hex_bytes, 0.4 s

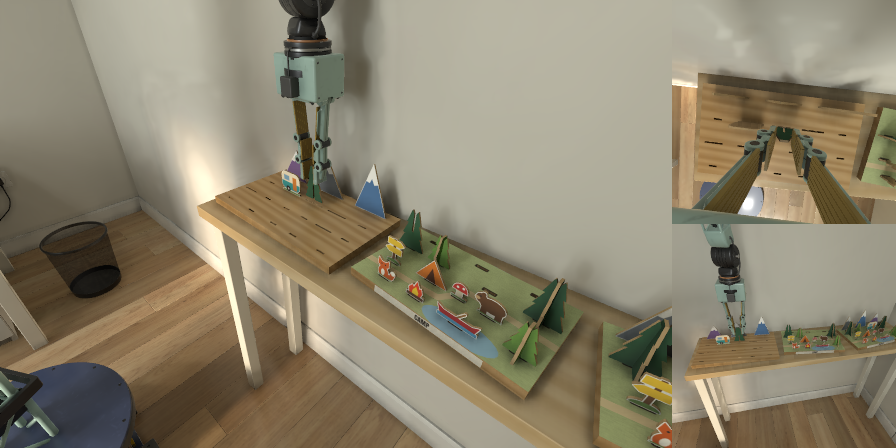R -51 316 719, 1 100 0, 72 0 -69, 29. Camera 1184, 0 54 84, 100 0 0

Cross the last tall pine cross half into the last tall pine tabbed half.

8169D35BF7F1802AF3FFF
